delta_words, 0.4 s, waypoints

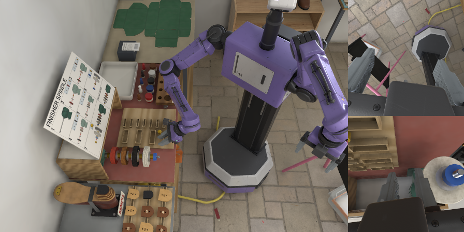R -108 1239 721, -70 71 -2, 10 7 -99, 28. L 420 854 422, 0 100 0, -73 0 69, 94. Camera 1347, -3 82 57, 100 4 0

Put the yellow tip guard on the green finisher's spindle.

R left 14 down 27 away 78 tipaway 3 ccw 5 tipright 31 L right 0 tipaway 0
